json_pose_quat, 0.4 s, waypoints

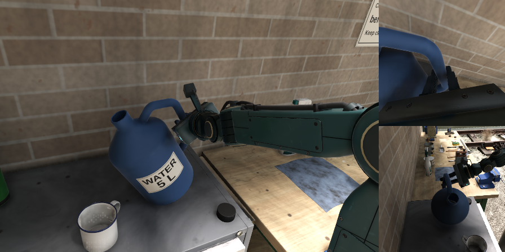R 512 -18 235, 92 -5 -39, 16 -86 48, 22. Camera -43 244 548, 78 -40 -47, -42 -91 7
{"arm": {"position": [0.512, -0.018, 0.235], "rotation": [0.164, 0.807, 0.204, 0.529], "gripper": 0.022}}

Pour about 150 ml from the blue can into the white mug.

{"arm": {"position": [0.503, 0.005, 0.280], "rotation": [0.223, 0.778, 0.258, 0.528], "gripper": 0.000}}
